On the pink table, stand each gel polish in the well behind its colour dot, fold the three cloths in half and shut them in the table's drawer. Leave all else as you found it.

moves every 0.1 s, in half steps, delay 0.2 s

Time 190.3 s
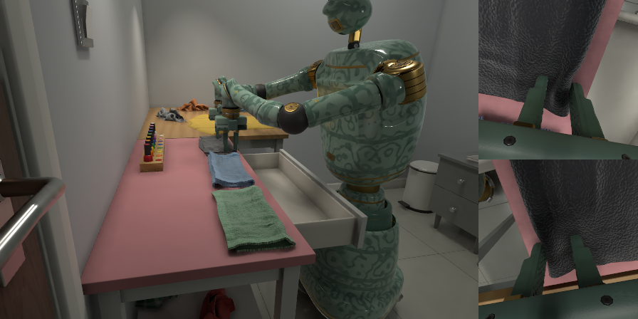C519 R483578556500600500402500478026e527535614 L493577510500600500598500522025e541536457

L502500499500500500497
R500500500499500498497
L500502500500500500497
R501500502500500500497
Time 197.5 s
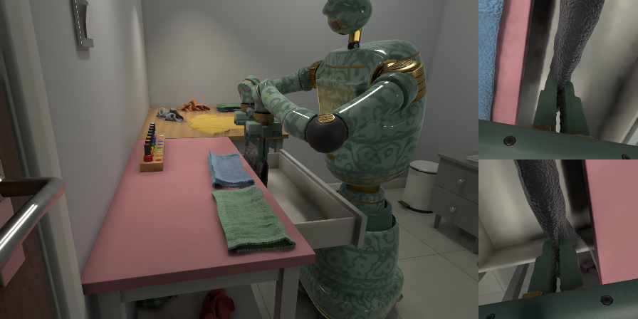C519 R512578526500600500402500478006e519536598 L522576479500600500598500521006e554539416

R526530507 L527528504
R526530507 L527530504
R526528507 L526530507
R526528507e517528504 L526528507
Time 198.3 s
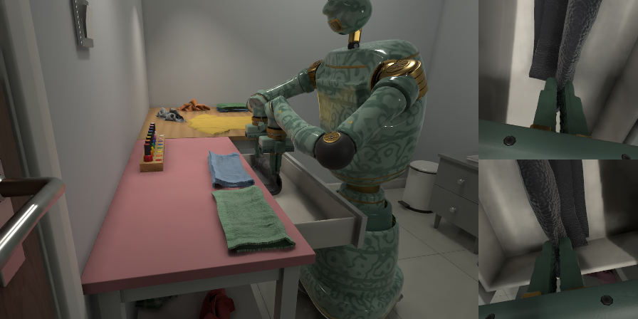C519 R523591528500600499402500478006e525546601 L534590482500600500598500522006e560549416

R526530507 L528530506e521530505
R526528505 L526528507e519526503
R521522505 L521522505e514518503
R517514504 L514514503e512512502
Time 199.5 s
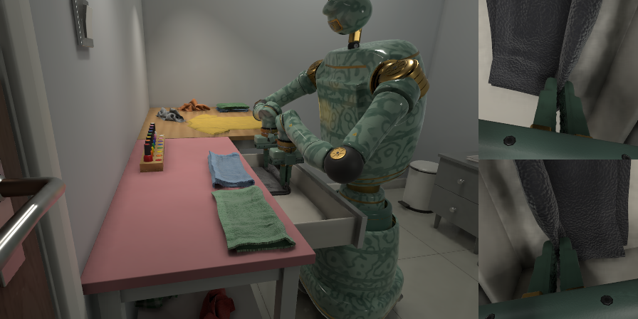C519 R532600530500600500402500478011e530552603 L542599484500600500598500522011e566557417

R516492502 L514490503
R512472502 L510470503
R503450501 L503450501
R496430500 L496432500
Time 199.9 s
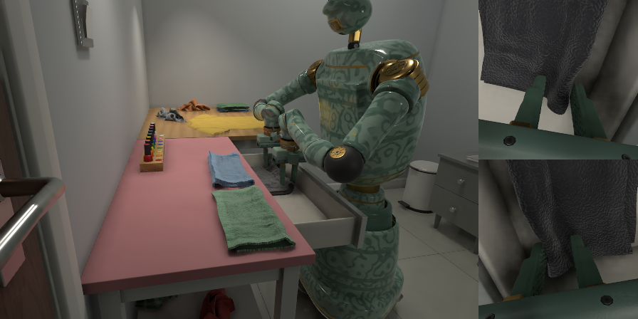C519 R534597531500600500402500479029e529550603 L545596484500600500598500522029e565554416

R493420498500500500504 L493420498500500500504e457434494
R490418497 L490416497e460430497
R490424497 L488422498e466434496
R495452498 L491452499
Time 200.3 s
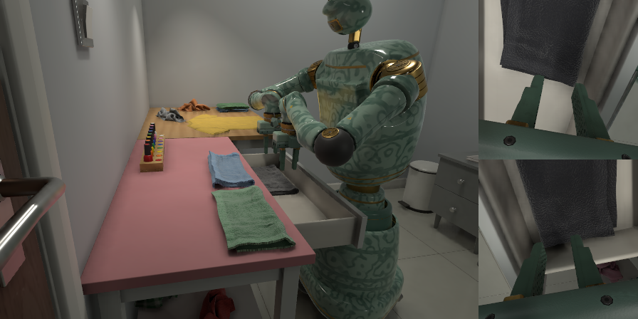C519 R533581530500600500402500479033e521538601 L543580484499600500598501522033e556541415

L497484499
R500498500
hold
hold
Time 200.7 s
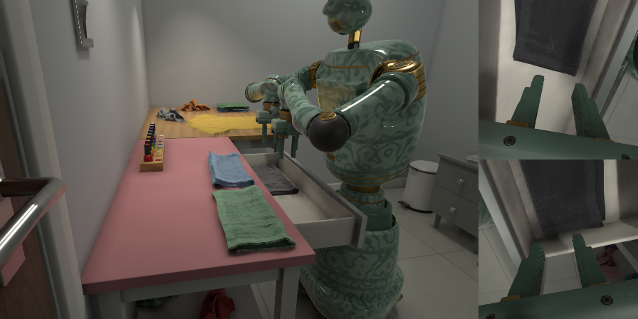C519 R532575530500600500402500479033e519532601 L542574484500600500598500522033e553536414

hold
hold
hold
L500500500
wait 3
R496480489500500500503 L496480491500500500503
R491458478500500500508 L491458478500500500508
R485440463e476454460 L485440463
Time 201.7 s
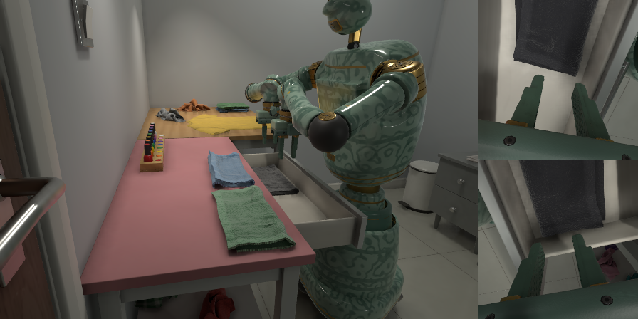C519 R532575530500600500402500479033e519532601 L542574484500600500598500522033e553536414

R478432451e475450448 L476432451
R465446439 L462448438
R451468431 L450470429
R441486427 L441488427e529504469
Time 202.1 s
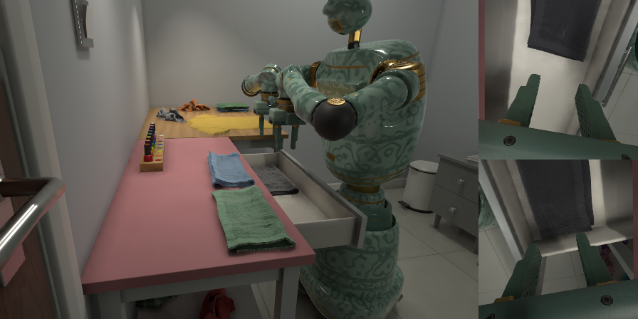C519 R528563523500600500402500479041e514523592 L539562476499600500598500521041e555525408

R439496427 L439496427e525514477
R438498426 L438500426e523514482
R438498426 L437500424e518510486
R438500426 L437500424
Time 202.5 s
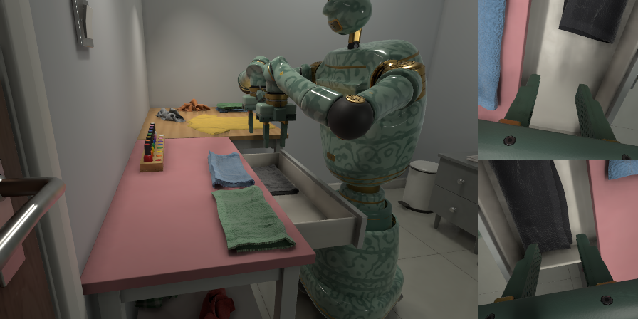C519 R515559506501600501402501479041e511520574 L525558459500600501598500521041e562525400

R440502429 L441502429e508496493
R451500442 L454502443498500501500
R467500461 L467500461
R483500483 L484500481
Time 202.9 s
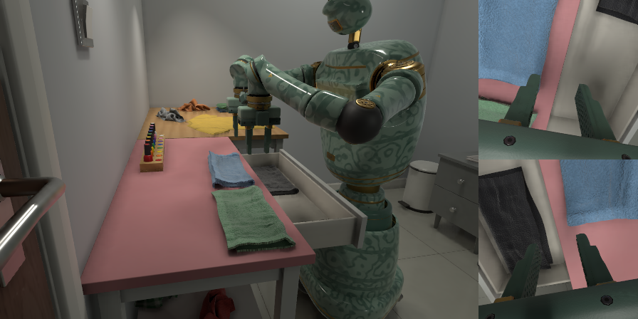C519 R502559490501600501402501479041e513520558 L512558444500600501598500521041e564525398

R494500496
R500500500498500501500
hold
hold
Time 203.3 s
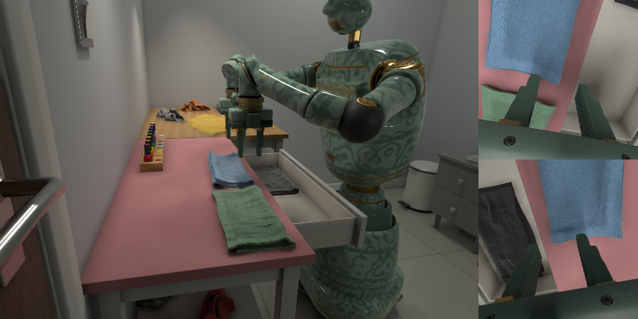C519 R499559486500600501402500479041e513520556 L508558440500600500598500521041e564525398

hold
R503508501500500500497 L500508500500500500497
R503520501e504524500 L502520499
R504532500500500500497 L503532501500500500497
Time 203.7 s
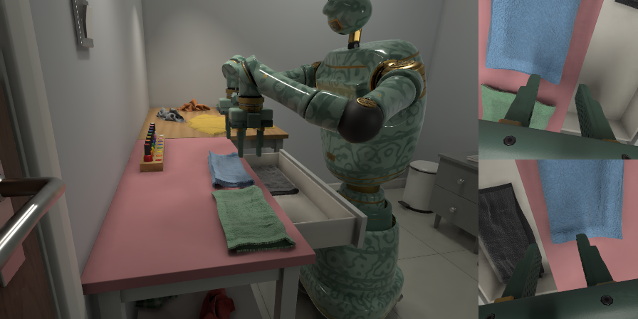C519 R499560486500600500402500478038e513521556 L508559440500600500598500521038e564526398

R506540500 L502538499
R507542502500500500497 L500540500500500500497
R507544502 L500542500
R505544502498500501497 L503542501500500500497
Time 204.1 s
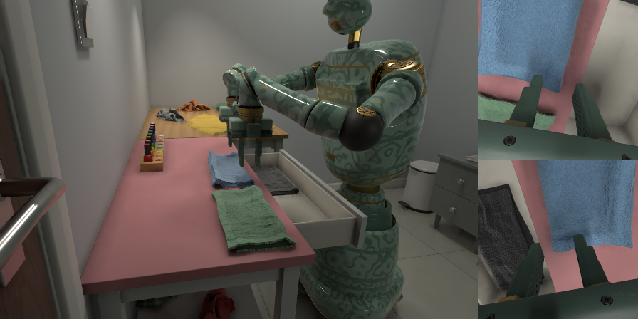C519 R500568486500600500402500478032e515528556 L508567440500600500598500522032e565532399

R504542500 L503540501
R503532501501500502497 L502532499498500501497
R501522502 L502522499e507522506
R501510502
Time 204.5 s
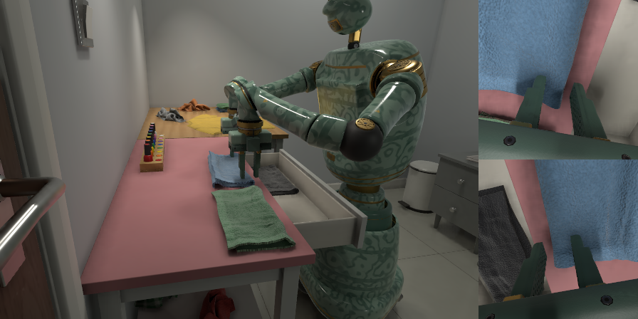C519 R500577487500600500402500478026e517535557 L508576439500600500598500522026e567537400

hold
L500502500
hold
R500502500500500500497 L503502501500500500497
R500500500
R503500501499500498497
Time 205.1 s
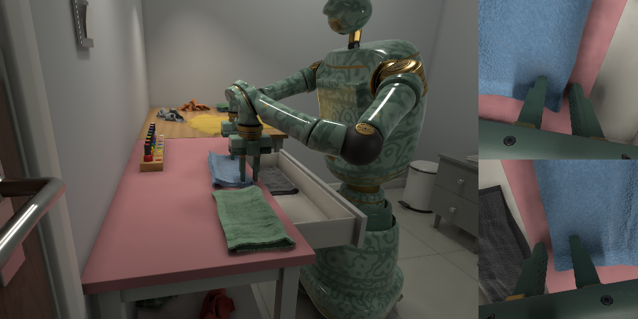C519 R500578487499600500402499478026e517535557 L508577439500600500598500522026e567539401

L502500499502500499497
R502500499502500499497
L503502501499500498497
R503500501500500500497 L503502501499500498500
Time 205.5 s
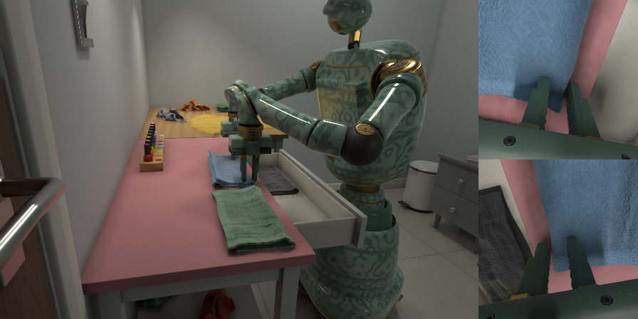C519 R500578487500600499402500478021e517536557 L508577439499600500598501522020e567539401

L503500501500500500497
R502500499499500498497
R500500500 L503502501501500497497
R501500502500500500497
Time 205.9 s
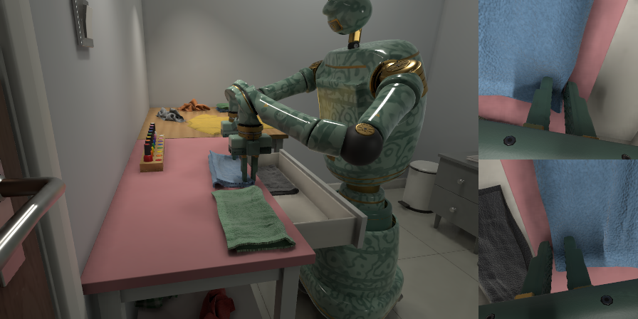C519 R500578487499600500402499478015e517535557 L508577439499600500598501522015e567539401

L503500501500500500497
R502502499500500500497
L503502501500500500497
hold
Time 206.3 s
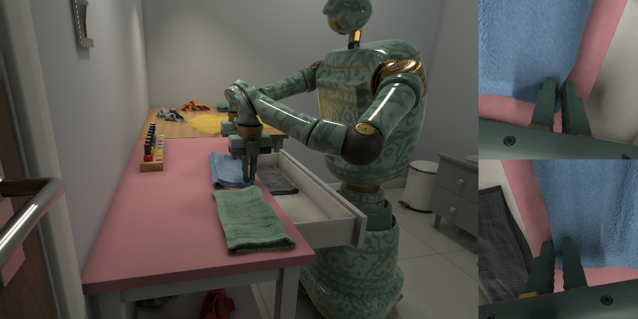C519 R500578487500600500402500478010e517535557 L508577439500600500598500522009e567539401

R501502502
hold
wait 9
R503490501 L503490501
R505476502 L507476502
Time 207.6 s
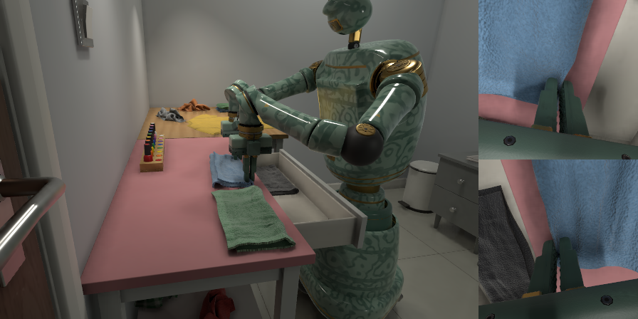C519 R500578487500600500402500478006e517535557 L508577440499600500598501522005e567539401

R512462504500500500497 L512462502
R517454504e491474504 L519454503
R519452505e491470504 L522452506
R522452506502500499508e491466504 L524452506
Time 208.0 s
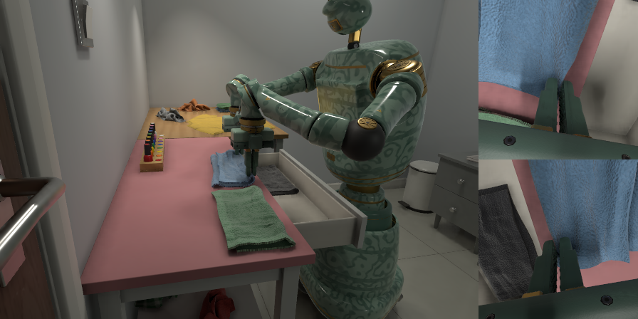C519 R502571487500600500402499478006e515531558 L511570440499600500598501522005e567534398

R524452506 L526452505
R526452505 L527454504
R524454506 L526456507
R522454506 L526454507
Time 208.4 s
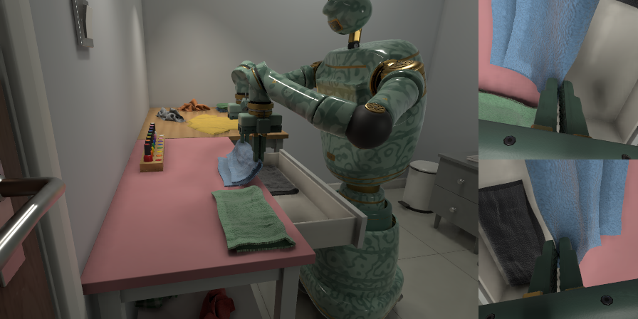C519 R507561488499600500402500478005e513523559 L516560441499600500598501522005e568526395

R524454506 L526454507
R524454507 L526454507
R520456513 L524456512
R517462521 L521460520
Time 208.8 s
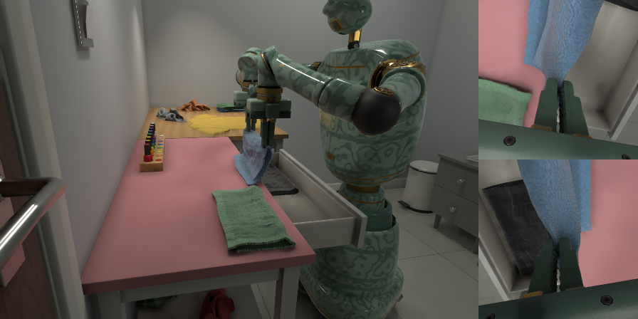C519 R512551489500600500402500478005e512514560 L522550442499600500598501522005e569517392

R508478536 L510476535
R497494546e494504545 L499492546
R490504551 L492502550
R488506550 L488504550
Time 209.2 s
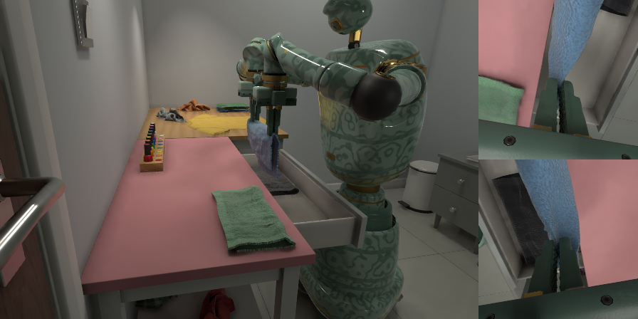C519 R514546496500600500402500478005e511510567 L524545449500600500598500522005e566512394

R489504549 L489506549
R489506549 L489506549
R488508550 L488506550
R488508550 L488506550
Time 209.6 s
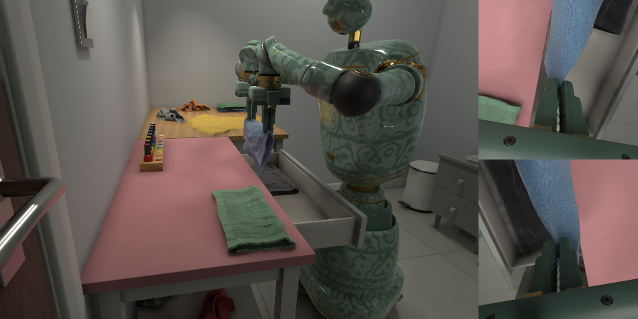C519 R511547507500600500402500478005e510511577 L522546460500600500598500522005e558511401

R489506549e506516547 L489508549
R489508549 L489510549
R489518543 L490516545
R491526536 L491526538
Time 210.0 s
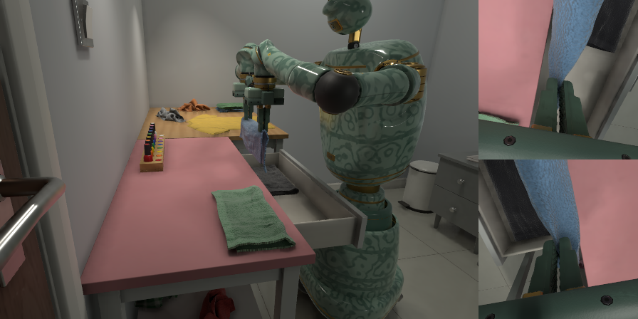C519 R509549518500600500402500478005e512514588 L519548471500600500598500522005e551512409

R494536522 L494538522
R495544509 L495544509
R496538501 L496538501
R497526499 L500526500
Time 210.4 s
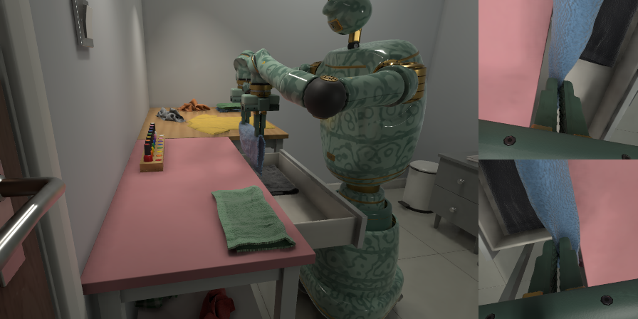C519 R507557523500600500402500478005e514521593 L517556476500600500598500522005e549517414

R500512500 L502512499
hold
L500500500
hold
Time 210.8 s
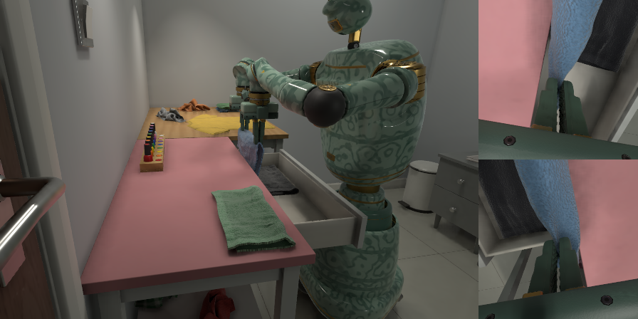C519 R506560523500600500402500478005e514524593 L517559476500600500598500522005e549520414

hold
hold
hold
hold
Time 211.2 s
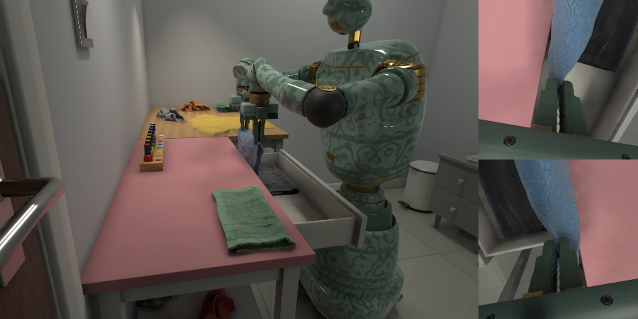C519 R506560523500600500402500478005e514523593 L517560476500600500598500522005e549520414

hold
hold
hold
hold
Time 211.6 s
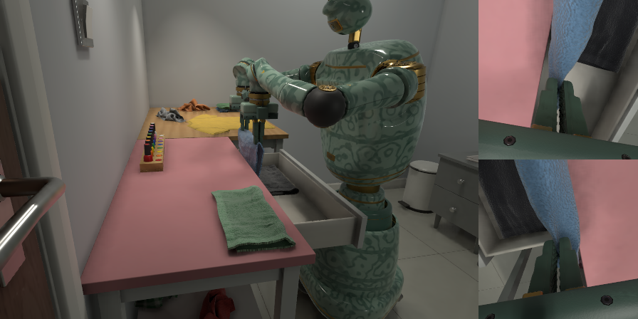C519 R506560523500600500402500478005e514523593 L517560476500600500598500522005e549520414

hold
hold
hold
hold
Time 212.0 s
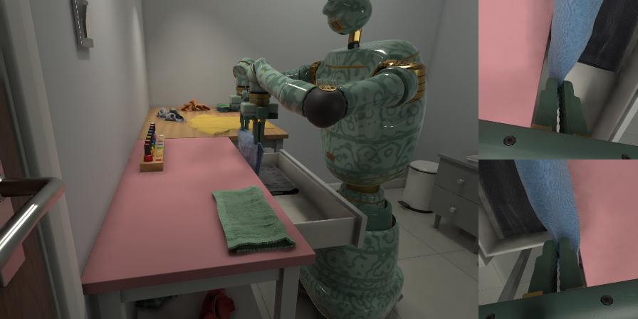C519 R506560523500600500402500478005e514523593 L517560476500600500598500522005e549520414

hold
hold
hold
hold
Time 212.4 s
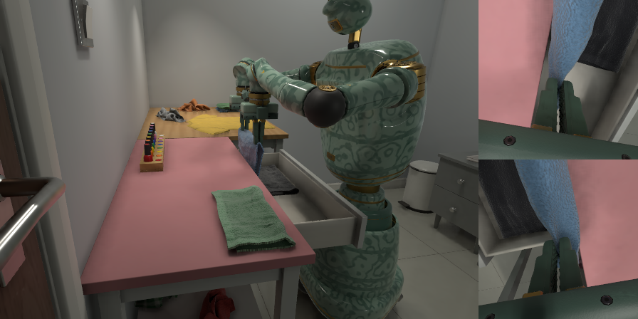C519 R506560523500600500402500478005e514523593 L517560476500600500598500522005e549520414

hold
hold
hold
hold
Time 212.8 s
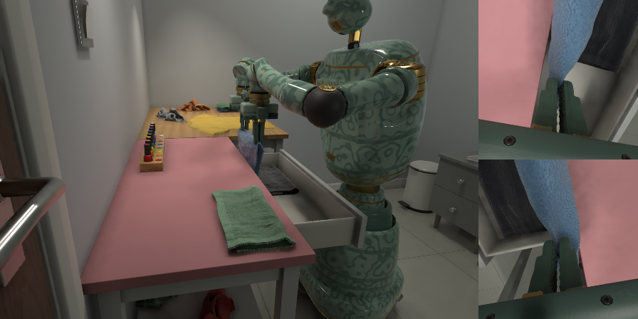C519 R506560523500600500402500478005e514523593 L517560476500600500598500522005e549520414

hold
R503510501 L503508501
R505520502 L506518500
R512528502e508532503 L512528502e506530500
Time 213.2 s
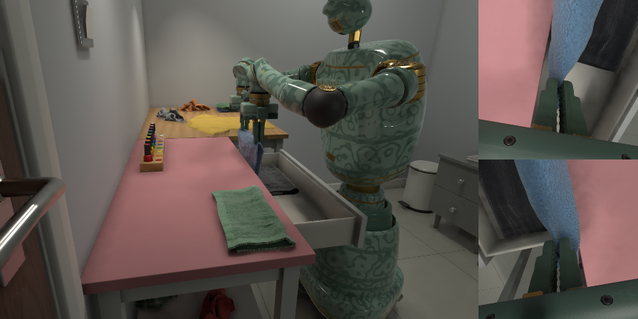C519 R506561523500600500402500478005e514524593 L517560476500600500598500522005e549521414

R519532503 L519532503
R524534506 L524534506
R524532507 L526534507
R526532507 L526532507
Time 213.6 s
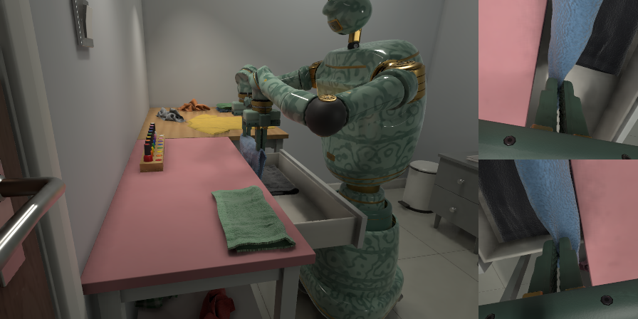C519 R509567523500600500402500478005e516529594 L519566477500600500598500522005e551526413

R528532506 L528532506
R528532506 L528532506
R526532507 L528530506
R526532507 L528532506
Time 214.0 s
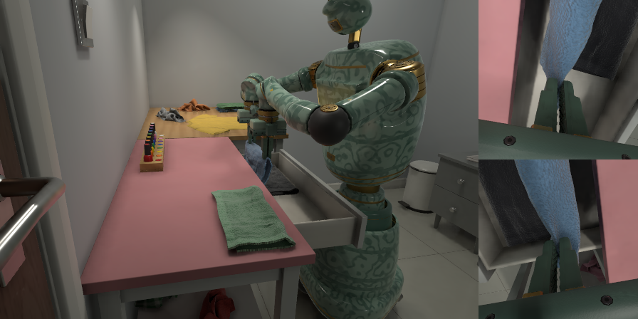C519 R515575525500600500402500478005e518536596 L525574478500600500598500522005e553532413

R528532506 L528532506
R528532506e517532506 L528532506e515532500
R526532507 L526532507
R526532507 L526532507
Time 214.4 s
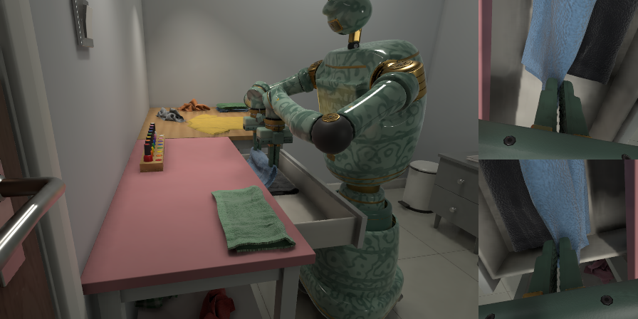C519 R521583526500600500402500478005e522542598 L531582479500600500598500522005e556538412

R526532507 L528530506
R528532506 L528532506
R528532506 L528532506
R528532506 L528530506
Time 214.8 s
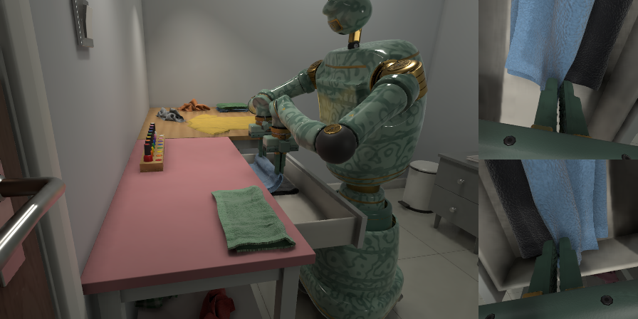C519 R527590527500600500402500478005e525547599 L537589481500600500598500522005e559544413

R526530507 L528530506
R522524506 L521524505
R514516503 L514516503
R507506502
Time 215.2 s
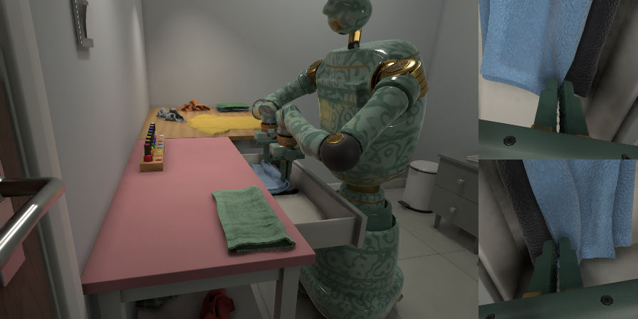C519 R532596529500600500402500478005e529552601 L542595482500600500598500522005e562548413

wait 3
L502500499
L500498500
R495492498 L493490498e498500501
R486482497 L486480497
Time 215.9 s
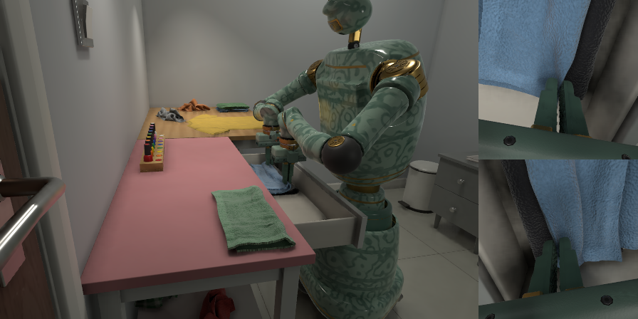C519 R533597529500600500402500478005e530553601 L543596482500600500598500522005e563549413

R477470496e486484493 L479472495
R472464494 L472466494
R471462492 L469462493
R469460493 L469460493
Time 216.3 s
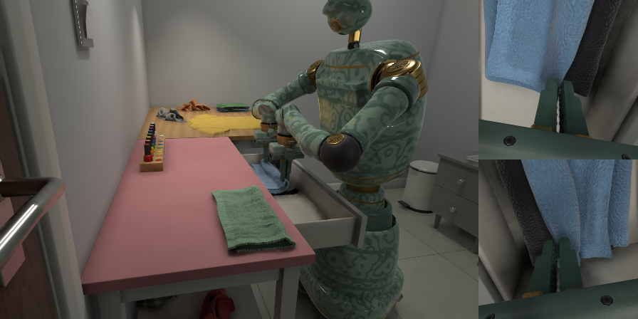C519 R530594528500600500402500478005e528550600 L540593481500600500598500522005e561547413

R469460493 L471460492
R471460492 L471460492
R471460492 L469460493
R472460494 L469460493
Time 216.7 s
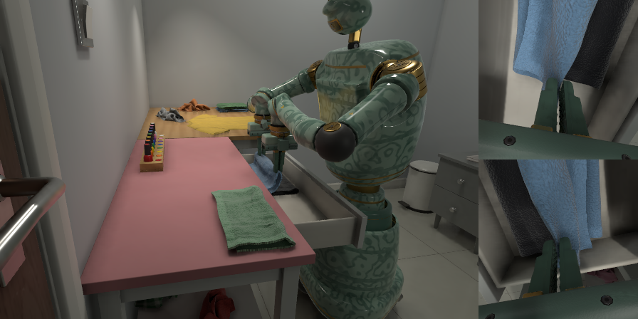C519 R522584526500600500402500478005e522542598 L533583480500600500598500522005e556538412

R472460494 L472460494
R472458494 L472460494
R476456494e488472492 L476458494e488474503
R479456495 L478456494
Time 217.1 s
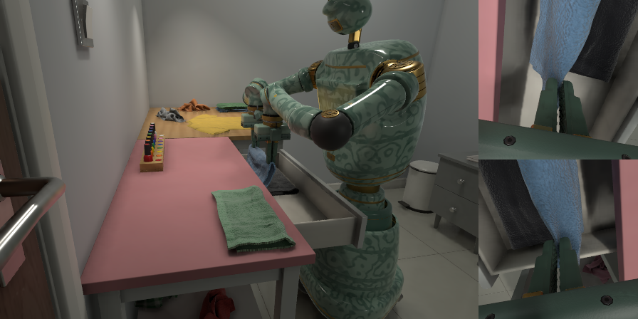C519 R516576525500600500402500478005e518535596 L526575478500600500598500522005e553531412

R479456495 L478456494
R476458494 L476458494
R467470494 L467470494
R460482490 L460482490
